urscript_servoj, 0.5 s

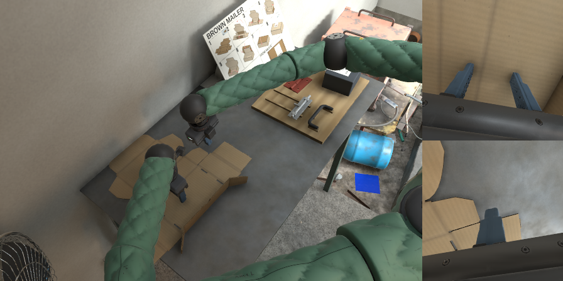R joints 70 3 -86 79 65 -100 68, 752 201 36, 3 -21 -98, 13 -97 21, 0. L joints 78 67 -100 109 80 -68 -39, 683 407 15, 2 -8 -100, -99 -12 -1, 61. Torso joints 722. Camera 126 672 1041, 49 -38 -79, -67 -74 -6
servoj([1.2216, 0.0547, -1.5020, 1.3848, 1.1340, -1.7420, 1.1870]) # right
rq_move(255) # right
servoj([1.3654, 1.1652, -1.7521, 1.9045, 1.4021, -1.1825, -0.6824]) # left
rq_move(113) # left
set_torso([0.722])

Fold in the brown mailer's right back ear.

servoj([1.2019, 0.0332, -1.5145, 1.3477, 1.1086, -1.7155, 1.1797]) # right
servoj([1.3556, 1.1663, -1.7565, 1.9056, 1.3872, -1.1624, -0.6763]) # left
rq_move(112) # left
